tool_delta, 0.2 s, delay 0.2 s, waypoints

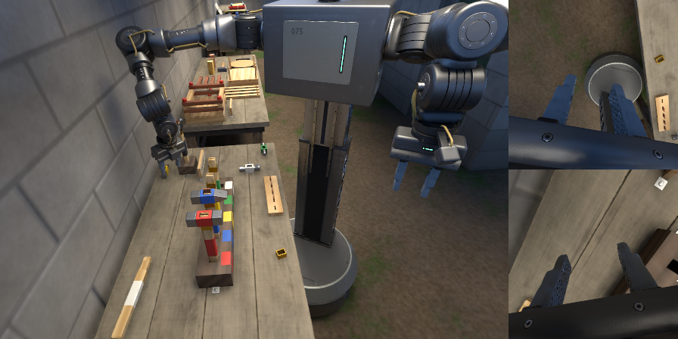R -354 609 857, -17 97 17, 69 0 72, 56. L 303 380 431, 0 100 0, -89 0 45, 40. Base. Camera 818, -3 59 80, 100 5 0

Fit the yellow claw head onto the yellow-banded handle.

R581527568493507524500 L500500500500499499500 B500500500
